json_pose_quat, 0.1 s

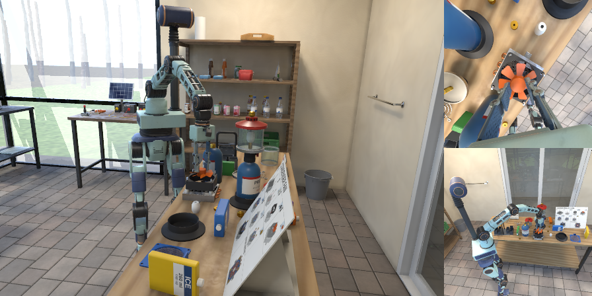R 679 89 137, 1 -1 -100, 28 -96 1, 37. Base. Camera 1916 -292 573, -90 35 -26, 35 94 3
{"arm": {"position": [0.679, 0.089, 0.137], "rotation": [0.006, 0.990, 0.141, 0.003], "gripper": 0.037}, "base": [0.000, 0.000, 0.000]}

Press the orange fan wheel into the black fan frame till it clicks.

{"arm": {"position": [0.678, 0.090, 0.135], "gripper": 0.024}}
